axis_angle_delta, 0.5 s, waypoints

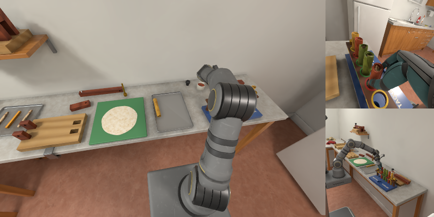R 462 -288 134, 32 -41 -85, -75 -66 3, 11, tips 13 21 105, 13 53 106, 5 36 59. Base. Head -10 50. Camera 16 145 630, 63 -11 -77, -17 -99 0

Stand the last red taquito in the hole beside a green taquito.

position: 0.2 -0.1 0.1; gripper: 0.0; thumb: 0.0 0.6 -0.1; index: 0.0 -0.5 -0.1; middle: 0.0 0.0 -0.3
base: 0.0 0.0 0.0
head: 0.1 0.0
